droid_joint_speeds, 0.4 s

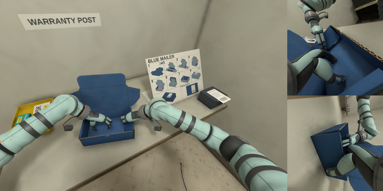R joints 53 36 -42 98 75 -60 -32, 561 -33 35, 54 8 -84, -4 100 7, 41, tips 13 18 105, 18 75 105, 3 69 106. L joints 60 43 -45 82 113 -80 -25, 546 112 14, 0 0 -100, -10 100 0, 50, tips 12 -10 104, 17 -72 105, 3 -72 105. Torso joints 207. Base. Head -10 30. Camera 171 -16 519, 75 -15 -64, -18 -98 3

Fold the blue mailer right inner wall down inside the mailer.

[0.00, 0.00, -0.03, 0.07, -0.21, -0.09, 0.18, 0.55, 0.000, 0.008, 0.000, 0.000, 0.000, 0.000, 0.000, 0.000, 0.000, 0.00, 0.00, 0.00, 0.00, 0.00, 0.00, 0.00, 0.36, 0.000, 0.000, 0.000, 0.000, 0.000, 0.000, 0.000, 0.000, 0.000, 0.000, 0.000, 0.000, 0.000, 0.00, 0.00]
